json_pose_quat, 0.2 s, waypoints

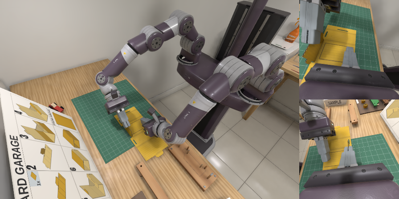R 567 -99 51, 8 81 -58, 100 -10 0, 1. L 479 -83 20, -7 -83 -56, -100 9 0, 0. Base. Camera 791 235 621, -51 -48 -71, -74 67 8
{"right": {"position": [0.567, -0.099, 0.051], "rotation": [0.308, -0.657, -0.597, -0.342], "gripper": 0.001}, "left": {"position": [0.479, -0.083, 0.020], "rotation": [0.346, 0.595, -0.652, 0.318], "gripper": 0.000}, "base": [0.000, 0.000, 0.000]}

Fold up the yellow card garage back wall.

{"right": {"position": [0.566, -0.098, 0.046], "rotation": [0.315, -0.660, -0.594, -0.335], "gripper": 0.000}, "left": {"position": [0.496, -0.059, 0.032], "rotation": [0.344, 0.602, -0.650, 0.310]}, "base": [0.001, 0.001, 0.000]}
